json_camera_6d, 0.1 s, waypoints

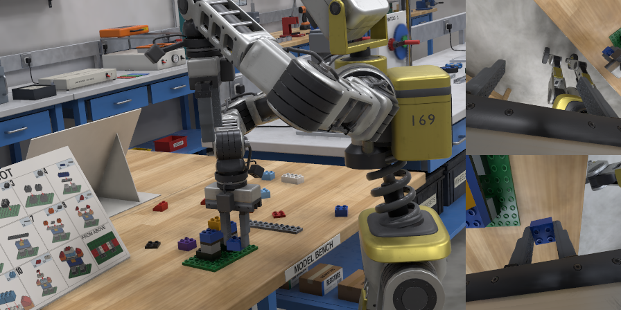R 8 182 1650, 8 97 23, 89 4 -46, 30. L -35 -47 1301, 8 97 23, 9 -24 97, 110. Base. Camera 628, -8 -97 -23
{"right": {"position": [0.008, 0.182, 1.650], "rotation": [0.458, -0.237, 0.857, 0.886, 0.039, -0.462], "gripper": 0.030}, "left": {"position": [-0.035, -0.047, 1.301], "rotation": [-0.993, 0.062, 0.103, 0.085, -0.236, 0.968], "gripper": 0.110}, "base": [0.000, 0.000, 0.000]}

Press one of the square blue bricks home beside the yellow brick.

{"right": {"position": [-0.032, 0.131, 1.680], "rotation": [0.540, -0.238, 0.807, 0.837, 0.054, -0.544], "gripper": 0.001}, "left": {"position": [-0.035, -0.047, 1.302], "rotation": [-0.993, 0.062, 0.103, 0.085, -0.235, 0.968], "gripper": 0.110}, "base": [0.000, 0.000, 0.000]}
